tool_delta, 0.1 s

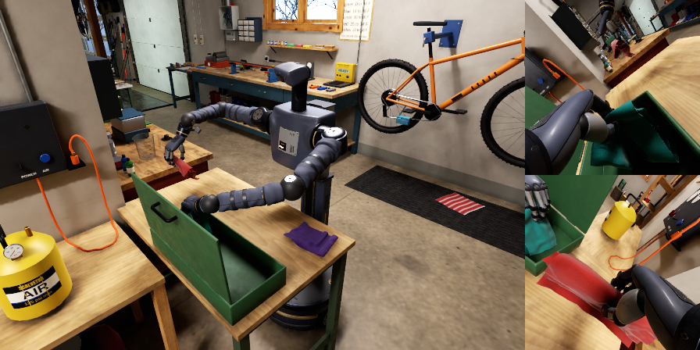R -449 678 1452, -1 100 -1, -67 -2 -74, 29, tips 16 25 124, 21 70 125, 4 69 125, -13 67 122, -27 66 109. L -319 779 1140, -28 91 30, 62 41 -67, 0, tips 17 -43 123, 21 -57 126, 4 -54 125, -13 -49 121, -28 -50 110. Base. Camera 926, -1 46 89, 100 2 0

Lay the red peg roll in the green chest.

R500500500500500500485t500518495i500488497m500496499r500498500l500500500 L500511500501500500500t502478490i500517493m501509496r500500500l500500500 B500500500
